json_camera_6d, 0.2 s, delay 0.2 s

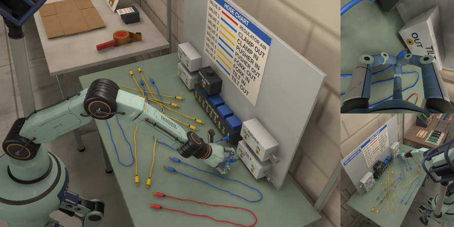R 239 194 1331, 69 33 65, 61 23 -76, 2, tips 0 -9 133, 5 4 130, -9 7 133. Base. Camera 1105, 0 -72 -70
{"arm": {"position": [0.239, 0.194, 1.331], "rotation": [0.398, -0.916, 0.039, 0.608, 0.232, -0.759], "gripper": 0.002, "thumb": [0.000, -0.009, 0.133], "index": [0.005, 0.004, 0.130], "middle": [-0.009, 0.007, 0.133]}, "base": [0.000, 0.000, 0.000]}

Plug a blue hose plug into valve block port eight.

{"arm": {"position": [0.241, 0.194, 1.332], "rotation": [0.392, -0.919, 0.041, 0.613, 0.228, -0.756], "gripper": 0.000, "thumb": [0.000, -0.003, 0.128], "index": [0.002, 0.002, 0.127], "middle": [-0.001, 0.001, 0.127]}, "base": [0.000, 0.000, 0.000]}
